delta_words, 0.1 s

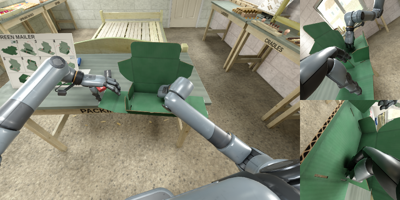R 104 502 468, 41 80 44, -86 18 48, 0, tips 16 35 124, 24 50 124, 6 48 122, -13 49 119. L -206 440 428, 30 95 6, -93 31 -18, 90, tips 17 6 124, 28 -100 124, 6 -100 125, -17 -100 121. Base. Head -15 48. Camera 1304, 0 74 67, 100 0 0

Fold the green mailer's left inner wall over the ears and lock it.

R right 2 down 17 tipnear 1 tipright 1t505532486i499486493m500498499r500500500 L left 2 down 6 away 9 tipnear 1 cw 5 tipleft 2 open 1t500499500i500500500m500500500r500499501 B500500500
